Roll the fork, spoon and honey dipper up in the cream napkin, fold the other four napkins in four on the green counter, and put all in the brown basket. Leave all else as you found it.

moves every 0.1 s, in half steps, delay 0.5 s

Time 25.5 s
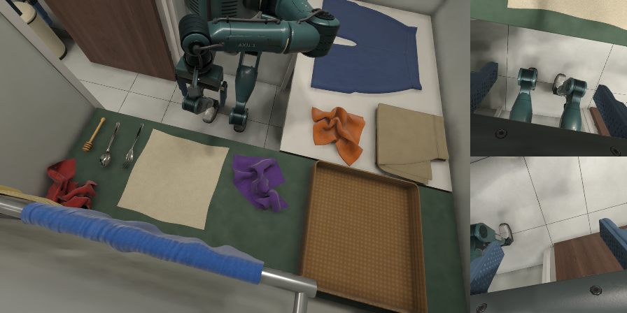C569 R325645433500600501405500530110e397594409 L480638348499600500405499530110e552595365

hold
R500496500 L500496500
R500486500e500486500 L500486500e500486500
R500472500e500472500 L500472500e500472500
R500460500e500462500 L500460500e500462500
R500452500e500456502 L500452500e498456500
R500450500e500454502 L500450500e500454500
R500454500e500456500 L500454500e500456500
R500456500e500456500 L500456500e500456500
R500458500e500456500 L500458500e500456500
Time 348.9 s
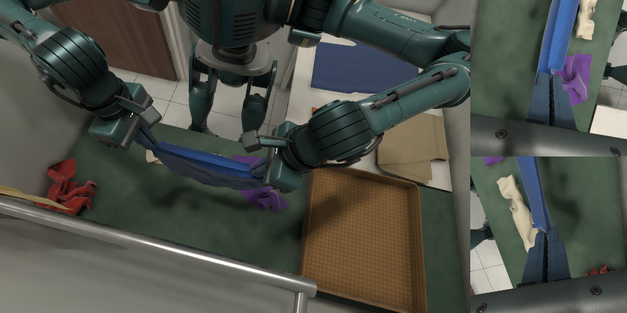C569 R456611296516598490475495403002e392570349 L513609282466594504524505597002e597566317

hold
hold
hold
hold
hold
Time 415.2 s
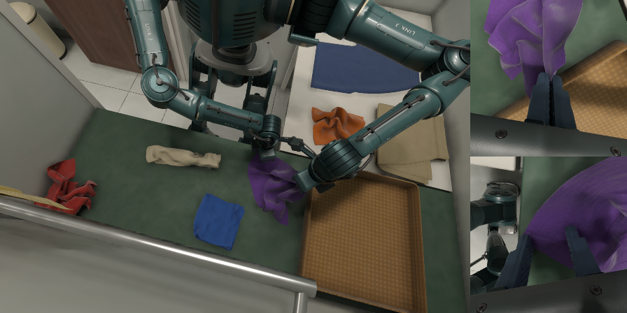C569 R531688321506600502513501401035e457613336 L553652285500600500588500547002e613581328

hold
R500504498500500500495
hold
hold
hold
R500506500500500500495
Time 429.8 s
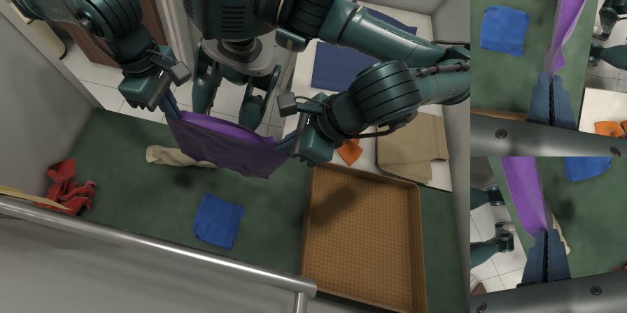C569 R469604311518598488468495406002e403573361 L525602292466594507532505595002e606577321

R474500496502500506500 L474500498
R458500494502498510500 L458500498500498500500
R448500494504498514500 L446500501500496500500
R444500495506498514500 L442502501
R442500495504498514500 L442502501500498500500
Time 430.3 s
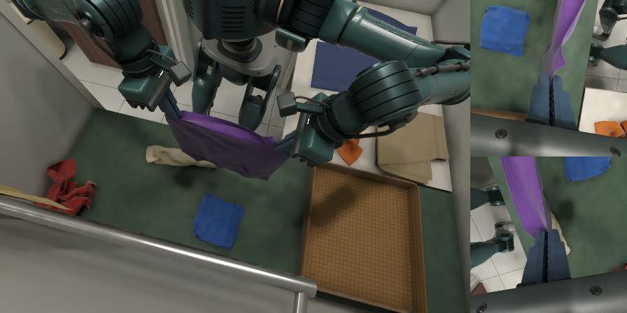C569 R468604311518598489468495406002e403573361 L524602292466594507532505595002e606577320

R444500495504498516500e490474514 L442502501500496500500
R444500495504498516500e490466516 L444502501
R444500495504498514500e490476514 L444502501500498500500
R444500497504498514500e492486510 L444502501500498500500
R444502497504500514500e492484512 L444506503498498500500
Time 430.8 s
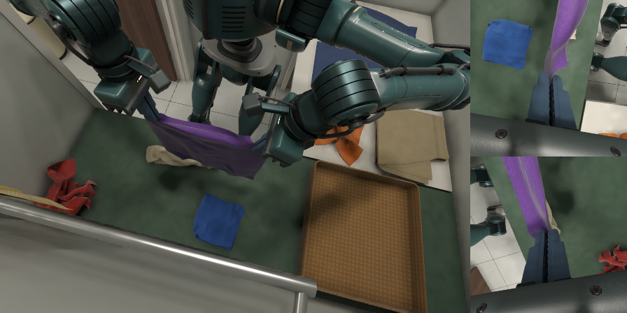C569 R454604309507599492470495405002e400572364 L510603292466594506530505595002e597573312

R444506497504500512500e490478516 L444508503498498500500
R444510497502498512500e488484516 L444512503500498500500
R444514499502498512500 L444516503500498500500
R444518499504498512500 L446518503500496500500e458488484
R446520499504498512500 L446520503
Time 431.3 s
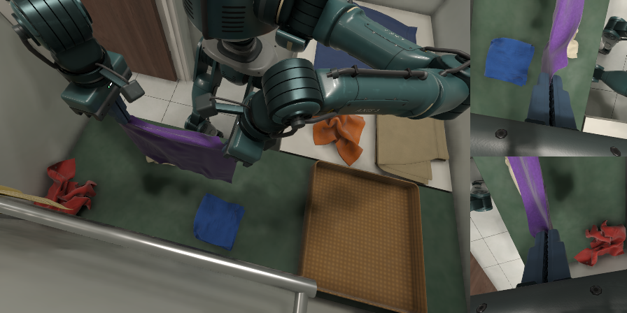C569 R439605308493600497472495404002e397565367 L494604292466594505528505596002e585568305

R450520498502500512500 L450518502
R456520498502500510500 L458518502
R468516500 L470514502500498502500
R478510500502500504500 L480510502
R490504500 L488504500
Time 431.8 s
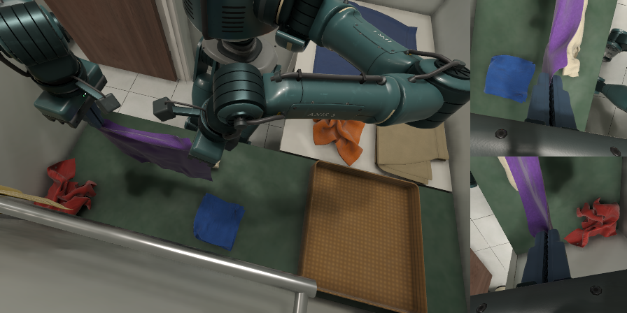C569 R424609307482598500475495403002e394564370 L479608293466594504526505597002e572565299

hold
R500500500 L500500500
hold
hold
hold
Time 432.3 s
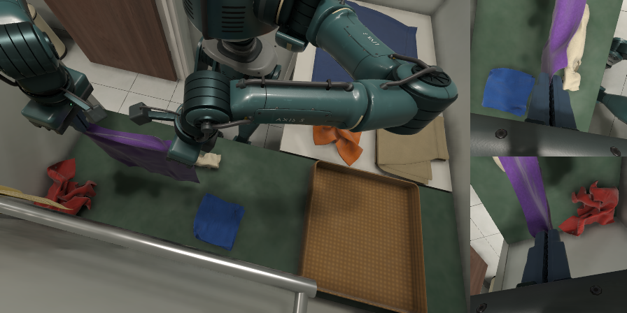C569 R416612307477597501475495403002e392566372 L471611293465594504525505597002e565566297

hold
hold
hold
hold
R500502500 L500502500
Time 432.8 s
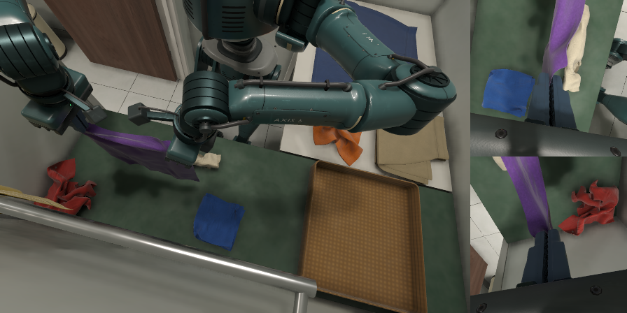C569 R416612307477597501475495403002e392566372 L471611293465594504525505597002e565566297

R500510500 L502510500
R500522500500498500500 L502522502
R500534500 L502534502498500500500
R500540500 L502540502
R500542500498500500500 L504540500
R500540498 L502540498e500510498
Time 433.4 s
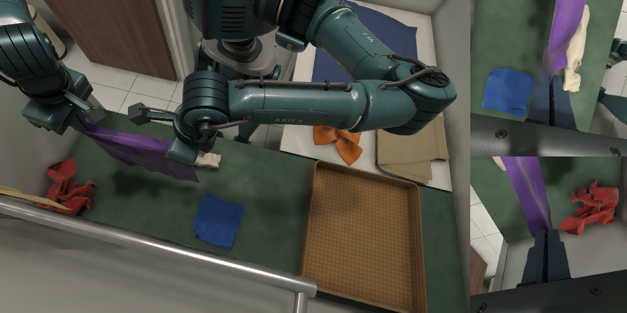C569 R416612307477597501475495403002e392566372 L471611293465594504525505597002e565566297

R498534490 L500536490498500500500
R494532478498500502500 L496532480
R492530470 L494530470498500500500
R492528466496500500500e516508482 L492530464
R492528464 L492530464496500500500
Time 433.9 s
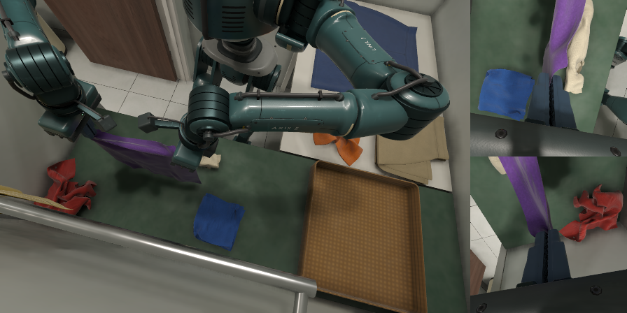C569 R416622307477597500476494403002e391572372 L472621293465594503525506597002e566570296

R492526466496500502500 L492526466
R492528468496500502500 L492526468496500502500
R492528468496500500500 L492528468494500502500
R492528466494498498500 L492528468494498500500
R492528468492498496500 L492528468494500502500
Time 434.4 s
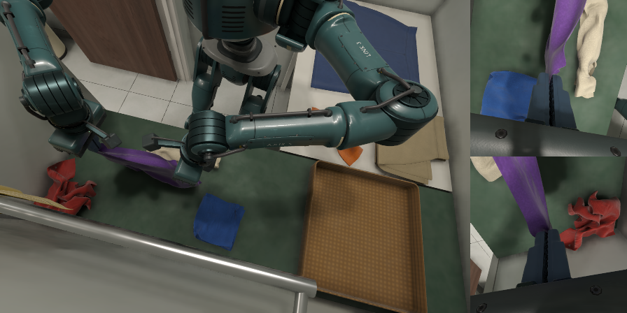C569 R414631300476597498476492403002e394575368 L470630286465594502525507597002e564574295

R490530470490498494500 L492530468492500502500e492506498
R492530470488498494500 L494532470492500502500
R492530470488498494500 L492530470492500502500
R492532470488498492500 L494532470492500502500
R492532470488498492500 L494532472490500502500
